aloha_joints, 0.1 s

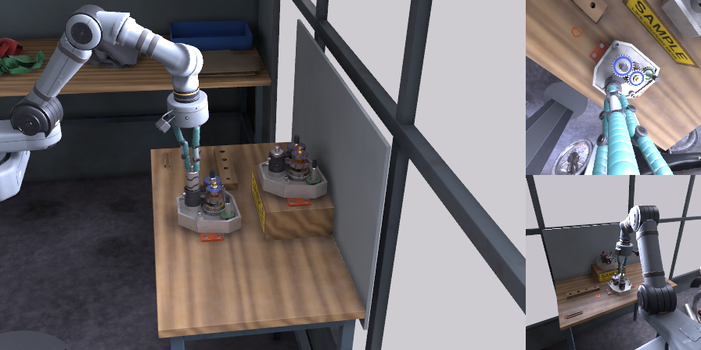R joints -5 21 27 89 -15 74 -122, 607 -67 164, 6 8 -100, 99 -11 5, 15. Torso joints 760. Base. Camera 519 -1633 1020, 15 86 -49, 99 -16 2
[-0.089, 0.361, 0.469, 1.547, -0.253, 1.285, -2.136, 0.12, 0.760, 0.000, 0.000, 0.000]

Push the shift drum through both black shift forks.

[-0.096, 0.370, 0.483, 1.575, -0.234, 1.233, -2.124, 0.06, 0.760, 0.000, 0.000, 0.000]
